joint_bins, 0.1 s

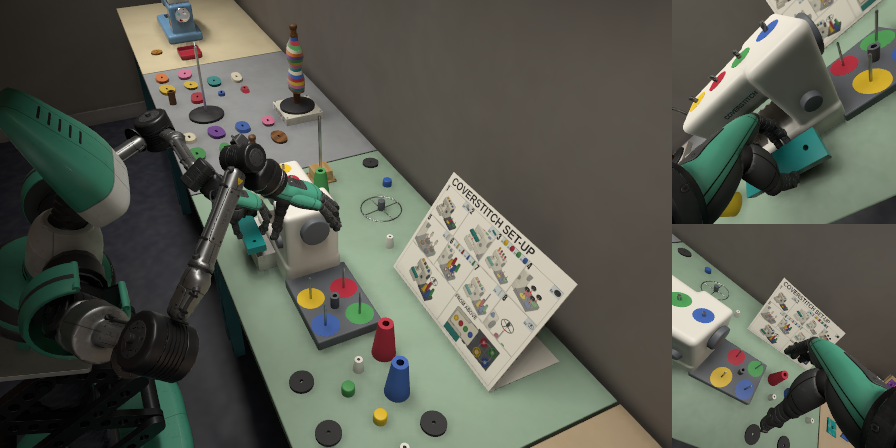R joints 151 58 -89 96 92 -94 39, 559 -260 325, 0 0 -100, 100 -1 0, 96, tips 15 -12 123, 21 106 124, 4 106 125, -13 107 122, -28 104 102. L joints 120 35 -84 120 66 -92 84, 517 25 110, 0 0 -100, -100 0 0, 43, tips 15 -15 124, 24 -72 125, 6 -73 125, -10 -43 56, -22 -42 51. Torso joints 89. Base. Camera 288 -1045 1008, 31 71 -63, 92 -40 0

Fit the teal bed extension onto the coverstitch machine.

129 128 128 127 128 127 128 255 128 128 128 128 128 128 128 128 128 128 128 128 128 128 128 128 131 129 127 129 128 125 74 128 128 128 128 128 128 128 128 128 128 128 128 128 128 128 127 128 128 128
